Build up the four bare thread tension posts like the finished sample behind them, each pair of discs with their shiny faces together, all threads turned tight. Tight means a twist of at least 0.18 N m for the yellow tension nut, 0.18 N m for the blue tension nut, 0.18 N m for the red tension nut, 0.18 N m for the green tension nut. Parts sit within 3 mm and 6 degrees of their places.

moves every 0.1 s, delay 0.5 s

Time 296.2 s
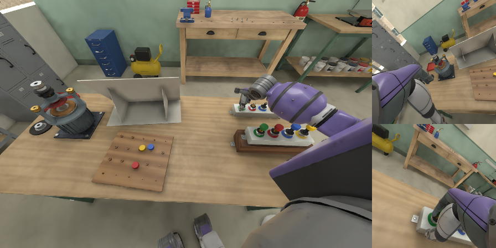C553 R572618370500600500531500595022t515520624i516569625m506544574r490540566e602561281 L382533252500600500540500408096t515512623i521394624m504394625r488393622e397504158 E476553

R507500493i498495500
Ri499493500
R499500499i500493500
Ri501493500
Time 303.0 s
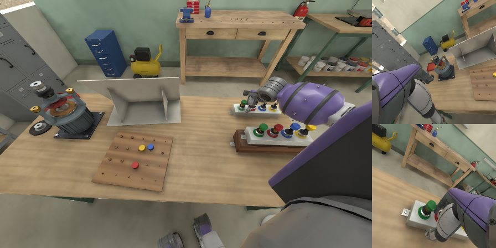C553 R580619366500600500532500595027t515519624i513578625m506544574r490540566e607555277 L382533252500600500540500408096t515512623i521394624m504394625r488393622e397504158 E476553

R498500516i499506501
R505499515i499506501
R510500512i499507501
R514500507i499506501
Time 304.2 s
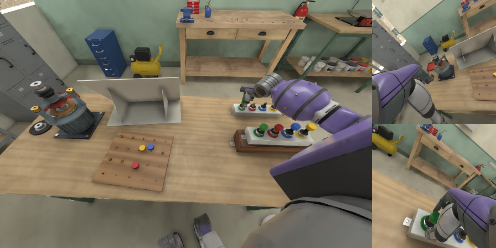C553 R578619374500600500522500597026t515520624i515578626m506544574r490540566e603559282 L382533252500600500540500408096t515512623i521394624m504394625r488393622e397504158 E476553

R501499500500469500500
R500500501500468500500
R499500500500470501500
R499500500501481501500
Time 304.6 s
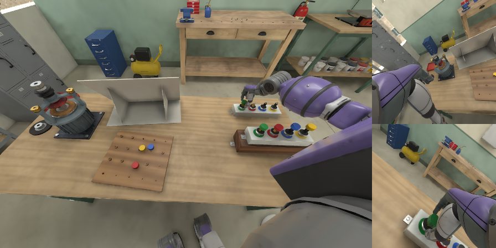C553 R579619376500600499489501599025t515520624i515575626m506544574r490540566e605555283 L382533252500600500540500408096t515512623i521394624m504394625r488393622e397504158 E476553

hold
hold
hold
R500500500t500503500i500495500
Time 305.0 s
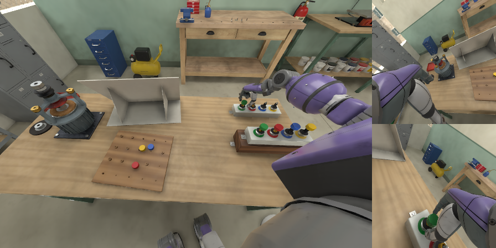C553 R579619376500600499446501584025t515520624i515575626m506544574r490540566e603555285 L382533252500600500540500408096t515512623i521394624m504394625r488393622e397504158 E476553

R500500500500501500500t500505500i500494500
R500500500500502500500i500494500
R500500500500503500500t500504500i500494500
R500500500500504500500t500504500i500494500
R500500500500504500500t500504500i500493500
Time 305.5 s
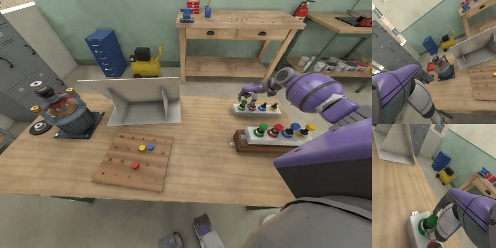C553 R579618376499600500437499578025t515520624i515574626m506544574r490540566e601557287 L382533252500600500540500408096t515512623i521394624m504394625r488393622e397504158 E476553

R500500500500506500500t500501500i500496499
R500500500500509500500t502519494i504479492m500500498r500501499
R500500499500511500500t504536485i507465482m500500497r500500497
R500500499500512500500t507545477i509457474m500500497
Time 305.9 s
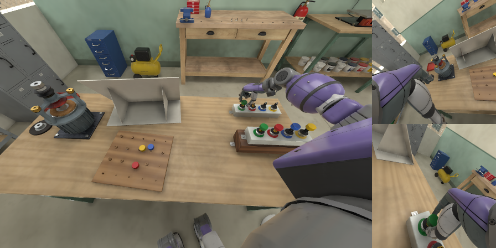C553 R579618376499600500440499580016t515525624i515567626m506544574r490540566e601557287 L382533252500600500540500408096t515512623i521394624m504394625r488393622e397504158 E476553

R500500500500513500500t507543478i508457475m500500497r500500497
R501499500500514500500t509543478m500500497r500500497
R501499500500515500500m500500497
R501499501500514500500t511541479m500500497r500501497
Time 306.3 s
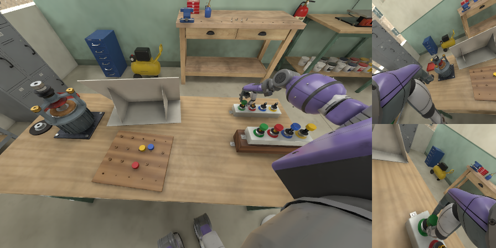C553 R579618376499600500449499586013t514527624i516565626m506544573r490540565e602556285 L382533252500600500540500408096t515512623i521394624m504394625r488393622e397504158 E476553

R501499501500514500500
R500499500500515500500m500500497r500501497
R500499500500515500500
R500500500500513500500t511541479m500500497r500501498
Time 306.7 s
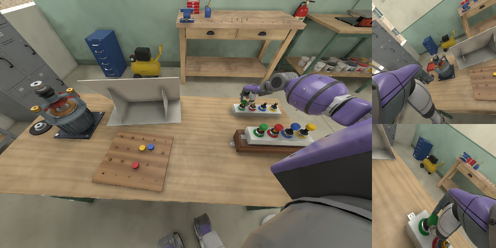C553 R579619376499600500467500594011t511529624i516565625m506544569r490540561e605553284 L382533252500600500540500408096t515512623i521394624m504394625r488393622e397504158 E476553

R500499500500512500500
R501499500499512500500
R500500500499512500500m500501499r500501499
R500499500500509500500
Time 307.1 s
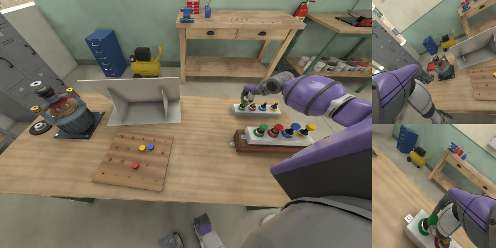C553 R579618376500600500487500599011t512529624i516565625m506544566r490541558e605552283 L382533252500600500540500408096t515512623i521394624m504394625r488393622e397504158 E476553

R500499500500506500500t512542478
R500500500500504500500
R500499500500504500500
R500499500500504500500
